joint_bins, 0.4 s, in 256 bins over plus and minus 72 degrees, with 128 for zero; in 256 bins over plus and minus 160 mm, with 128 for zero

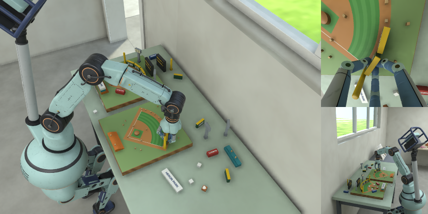R joints 52 24 82 11 73 -10, 330 -391 59, -6 9 -99, 70 -70 -11, 7, tips 0 -17 147, 7 6 144, -6 6 145. Torso joints 109. Base. Camera -184 -1012 1154, 41 54 -74, 79 -61 -1

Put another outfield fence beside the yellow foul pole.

128 128 129 128 126 128 0 128 128 128 127 129 128 129 129 128 128 128 128 128
